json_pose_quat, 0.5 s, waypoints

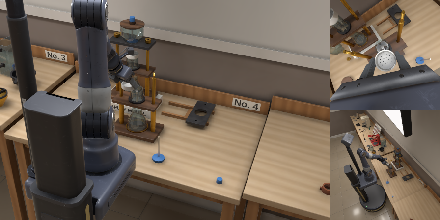R 417 45 1009, 55 -19 -81, -30 -95 1, 57. Base. Camera -970 -592 1878, 79 27 -55, 35 -94 4
{"arm": {"position": [0.417, 0.045, 1.009], "rotation": [0.052, 0.941, -0.145, 0.303], "gripper": 0.057}, "base": [0.000, 0.000, 0.000]}

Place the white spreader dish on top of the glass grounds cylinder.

{"arm": {"position": [0.433, 0.048, 1.004], "rotation": [0.049, 0.941, -0.144, 0.303], "gripper": 0.052}}
